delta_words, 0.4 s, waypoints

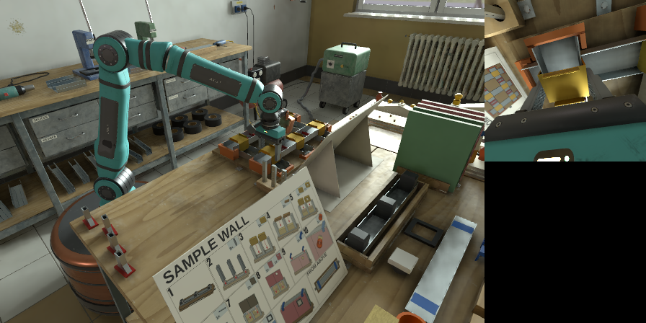R 84 601 997, 0 100 0, -71 0 71, 66. Base. Camera 664, -2 53 85, 100 4 0

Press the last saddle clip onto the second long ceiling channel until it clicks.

R left 1 down 22 tipaway 0 close 10 B500500500
